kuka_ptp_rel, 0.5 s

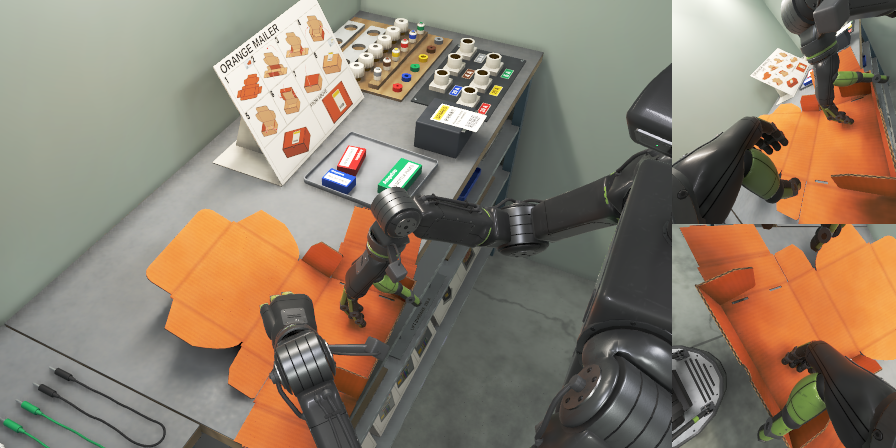R joints 38 13 -42 102 35 -109 22, 416 -56 857, -38 -20 -90, 79 43 -43, 94, tips 16 -15 122, 21 93 127, 4 96 125, -12 94 122, -27 95 107. L joints 26 34 -20 114 60 -67 -19, 490 123 943, 26 -23 -94, -56 76 -34, 51, tips 15 -14 124, 21 -80 125, 4 -80 125, -12 -81 122, -28 -82 109. Torso joints 424. Base. Camera 119 696 1797, 34 -66 -67, -89 -46 0

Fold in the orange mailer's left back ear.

R: GRIP(94.5)
L: PTP_REL {A1 -1.52, A2 1.19, A3 4.34, A4 -11.54, A5 20.63, A6 7.86, A7 -29.75}
L: GRIP(58.7)
L: SET_thumb({thumb_x 0.1, thumb_y 3.3, thumb_z 0.0})
L: SET_index({index_x 0.1, index_y -3.2, index_z 0.0})
L: SET_middle({middle_x 0.0, middle_y -3.3, middle_z 0.0})
L: SET_ring({ring_x 0.0, ring_y -3.2, ring_z 0.0})
L: SET_little({little_x 0.4, little_y -4.3, little_z 0.0})
